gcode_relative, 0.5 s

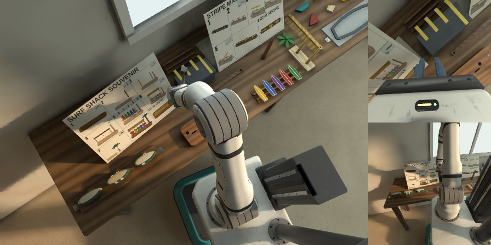R 44 -492 130, -18 -43 -88, -92 40 0, 26. Base. Camera 207 -57 1184, -11 -28 -96, -93 38 -1

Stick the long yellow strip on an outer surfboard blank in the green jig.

G91 G1 X-91.3 Y-66.0 Z1.8 A-2.8 B0.5 C20.9 S21.0
